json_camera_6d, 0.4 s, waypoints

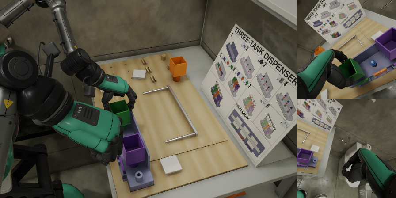R -83 101 488, -1 73 68, 100 3 -1, 0, tips 15 37 123, 18 49 125, 7 44 68, -10 41 61, -22 40 55. L -95 31 841, -1 73 69, -95 20 -23, 51, tips 16 -13 124, 24 -79 125, 6 -78 124, -10 -43 56, -22 -42 51. Base. Camera 729, 0 -73 -68
{"right": {"position": [-0.083, 0.101, 0.488], "rotation": [0.028, -0.682, 0.731, 1.000, 0.026, -0.014], "gripper": 0.000, "thumb": [0.015, 0.037, 0.123], "index": [0.018, 0.049, 0.125], "middle": [0.007, 0.044, 0.068], "ring": [-0.010, 0.041, 0.061], "little": [-0.022, 0.040, 0.055]}, "left": {"position": [-0.095, 0.031, 0.841], "rotation": [0.306, 0.658, -0.688, -0.952, 0.204, -0.228], "gripper": 0.051, "thumb": [0.016, -0.013, 0.124], "index": [0.024, -0.079, 0.125], "middle": [0.006, -0.078, 0.124], "ring": [-0.010, -0.043, 0.056], "little": [-0.022, -0.042, 0.051]}, "base": [0.000, 0.000, 0.000]}

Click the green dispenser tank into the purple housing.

{"right": {"position": [-0.083, 0.101, 0.488], "rotation": [0.028, -0.681, 0.731, 1.000, 0.026, -0.014], "gripper": 0.000, "thumb": [0.016, 0.040, 0.122], "index": [0.017, 0.051, 0.125], "middle": [0.007, 0.044, 0.069], "ring": [-0.010, 0.041, 0.061], "little": [-0.021, 0.040, 0.055]}, "left": {"position": [-0.095, 0.036, 0.846], "rotation": [0.306, 0.658, -0.688, -0.952, 0.204, -0.228], "gripper": 0.036, "thumb": [0.016, -0.036, 0.120], "index": [0.023, -0.069, 0.124], "middle": [0.005, -0.066, 0.121], "ring": [-0.010, -0.043, 0.055], "little": [-0.021, -0.041, 0.051]}, "base": [0.000, 0.000, 0.000]}
